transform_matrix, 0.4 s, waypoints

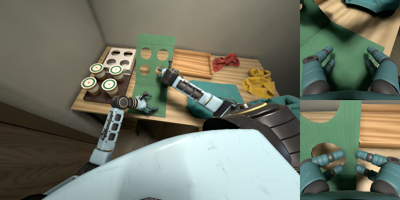R 546 -327 875, 68 -39 -62, -50 -87 0, 21, tips 19 -18 109, 19 19 109, -19 19 109, -19 -22 109. L 382 -144 829, 4 -77 -64, -100 -5 0, 79, tips 19 48 131, 19 -48 131, -19 -48 131, -19 49 131. Base. Camera 112 -25 1388, 46 -18 -87, -37 -93 0
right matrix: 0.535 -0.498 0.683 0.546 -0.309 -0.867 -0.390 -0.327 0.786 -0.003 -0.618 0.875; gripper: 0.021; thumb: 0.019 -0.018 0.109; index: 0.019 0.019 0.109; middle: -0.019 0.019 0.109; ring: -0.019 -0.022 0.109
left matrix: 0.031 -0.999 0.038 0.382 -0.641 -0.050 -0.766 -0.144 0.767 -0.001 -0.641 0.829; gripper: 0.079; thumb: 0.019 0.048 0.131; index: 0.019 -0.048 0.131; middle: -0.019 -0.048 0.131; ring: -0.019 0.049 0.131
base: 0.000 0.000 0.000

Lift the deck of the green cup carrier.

right matrix: 0.183 -0.495 0.849 0.513 -0.106 -0.869 -0.483 -0.307 0.977 -0.002 -0.212 0.901; gripper: 0.006; thumb: 0.019 -0.006 0.100; index: 0.019 0.002 0.097; middle: -0.019 0.002 0.097; ring: -0.019 -0.004 0.097
left matrix: 0.042 -0.998 0.045 0.383 -0.640 -0.061 -0.766 -0.144 0.767 0.003 -0.641 0.819; gripper: 0.080; index: 0.019 -0.048 0.132; middle: -0.019 -0.052 0.131; ring: -0.019 0.045 0.132
